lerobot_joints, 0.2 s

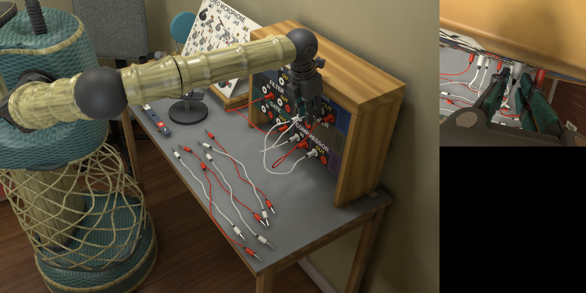R joints 125 33 59 76 -59 -73 -5, 916 -189 1102, 21 17 -96, 63 -77 0, 21. Torso joints 529. Camera 833 -1210 1827, -13 75 -65, 99 15 -3
{"j1.pos": 124.7, "j2.pos": 32.6, "j3.pos": 59.5, "j4.pos": 75.6, "j5.pos": -58.5, "j6.pos": -72.8, "j7.pos": -4.9, "grip.pos": 19, "t1.pos": 529.2}

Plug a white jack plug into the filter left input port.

{"j1.pos": 126.3, "j2.pos": 34.4, "j3.pos": 60.1, "j4.pos": 77.1, "j5.pos": -58.6, "j6.pos": -74.3, "j7.pos": -4.7, "grip.pos": 19, "t1.pos": 528.6}
